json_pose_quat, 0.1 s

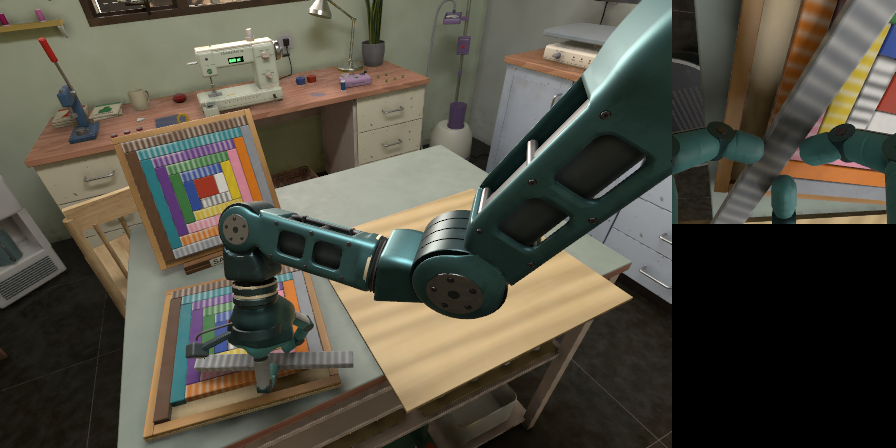R 421 212 61, 12 -8 -99, 75 -64 14, 28, tips 0 -25 136, 18 11 136, -18 11 136. Base. Camera 73 330 583, 64 -48 -60, -64 -76 -7
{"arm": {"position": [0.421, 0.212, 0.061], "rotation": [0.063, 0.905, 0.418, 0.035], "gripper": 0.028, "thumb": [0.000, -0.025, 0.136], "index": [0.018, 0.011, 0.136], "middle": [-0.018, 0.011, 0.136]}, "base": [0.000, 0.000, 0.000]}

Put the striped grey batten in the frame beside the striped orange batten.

{"arm": {"position": [0.423, 0.248, 0.061], "rotation": [0.067, 0.861, 0.503, 0.033], "gripper": 0.013, "thumb": [0.000, -0.021, 0.133], "index": [0.018, 0.009, 0.135], "middle": [-0.017, 0.009, 0.135]}}
